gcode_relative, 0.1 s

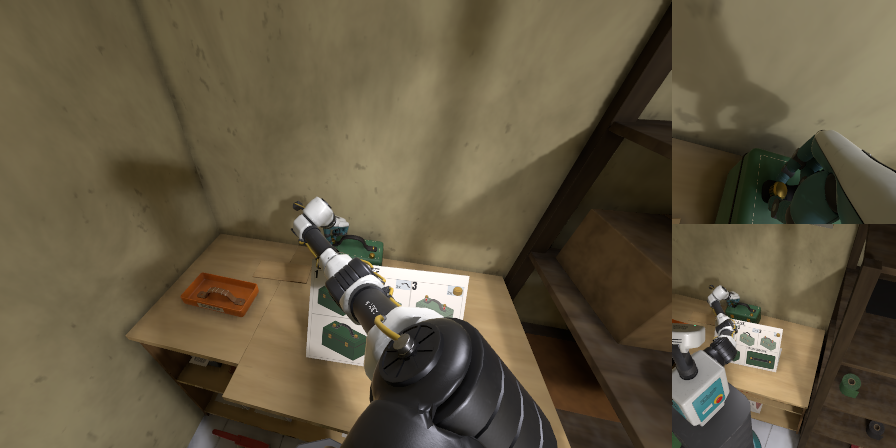R 477 -664 946, 1 0 -100, 6 -100 0, 7, tips 14 30 124, 16 59 125, 7 45 63, -10 43 57, -22 42 51. Base. Head -54 37. Camera 43 -76 1568, 46 -65 -60, -81 -58 0

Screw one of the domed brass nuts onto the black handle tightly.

G91 G1 X0.0 Y0.0 Z0.0 A0.0 B0.0 C-2.3 S0.0
